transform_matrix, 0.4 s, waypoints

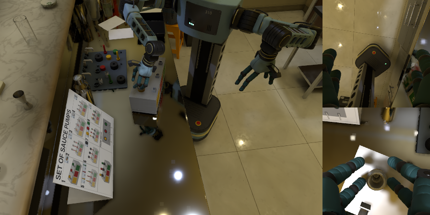R 560 -123 182, 30 -31 -90, -72 -70 0, 32, tips 18 -24 131, 19 24 131, -19 25 131, -19 -25 131. L 422 380 337, 0 0 -100, 73 -69 0, 112, tips 19 66 131, 19 -66 131, -19 -66 131, -19 66 131. Base. Camera 1162 379 1000, -52 -31 -80, -51 86 0
right matrix: 0.630 -0.717 0.299 0.560 -0.645 -0.697 -0.314 -0.123 0.433 0.005 -0.901 0.182; gripper: 0.032; thumb: 0.018 -0.024 0.131; index: 0.019 0.024 0.131; middle: -0.019 0.025 0.131; ring: -0.019 -0.025 0.131
left matrix: 0.688 0.726 -0.005 0.422 0.726 -0.688 -0.002 0.380 -0.005 -0.002 -1.000 0.337; gripper: 0.112; thumb: 0.019 0.066 0.131; index: 0.019 -0.066 0.131; middle: -0.019 -0.066 0.131; ring: -0.019 0.066 0.131
base: 0.000 0.000 0.000

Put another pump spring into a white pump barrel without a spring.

right matrix: 0.642 -0.705 0.303 0.557 -0.633 -0.710 -0.309 -0.136 0.433 0.006 -0.901 0.210; gripper: 0.033; thumb: 0.018 -0.025 0.131; index: 0.019 0.025 0.131
